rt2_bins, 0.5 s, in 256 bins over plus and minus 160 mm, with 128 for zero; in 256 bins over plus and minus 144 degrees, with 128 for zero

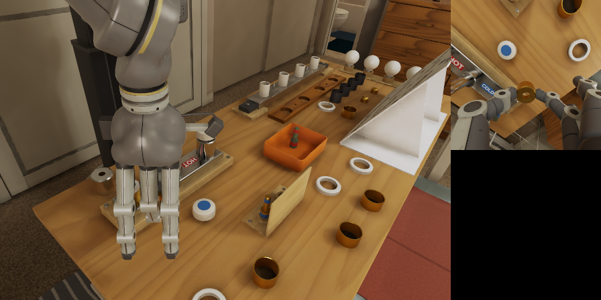R 646 -346 102, -1 0 -100, 71 -70 -1, 30, tips 0 -27 175, 30 95 176, 0 26 178, -30 95 176. Base. Camera 956 -540 468, -53 61 -60, 73 68 4

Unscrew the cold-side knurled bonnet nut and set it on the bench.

0 139 128 77 128 128 92 230 128 128 128 128 128 128 128 128 128 128 128 128 128 128 128
